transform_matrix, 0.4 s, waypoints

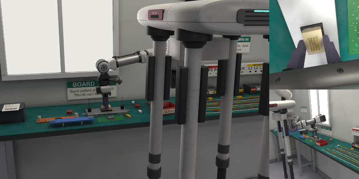R 639 249 43, 8 -8 -99, -100 0 -8, 35. Base. Camera -934 565 520, 93 -28 -23, -29 -96 1
matrix: -0.007 -0.997 0.077 0.639 -0.997 0.001 -0.075 0.249 0.075 -0.077 -0.994 0.043; gripper: 0.035
base: 0.000 0.000 0.000

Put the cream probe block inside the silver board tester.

matrix: -0.003 -1.000 0.029 0.640 -1.000 0.003 -0.028 0.248 0.027 -0.029 -0.999 0.038; gripper: 0.025
